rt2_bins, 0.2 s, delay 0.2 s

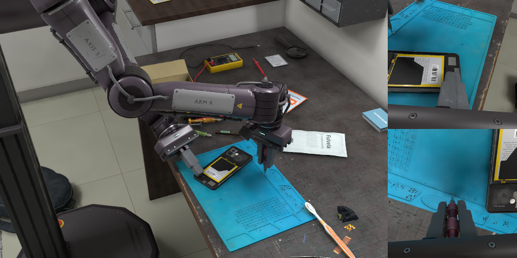R 518 -327 51, 1 0 -100, -50 87 0, 15. L 352 -267 24, 33 -79 -51, -92 -38 0, 0. Camera 67 -1123 863, 24 75 -61, 94 -34 -4

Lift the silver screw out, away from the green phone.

0 129 128 142 128 128 128 254 128 128 128 128 128 128 255
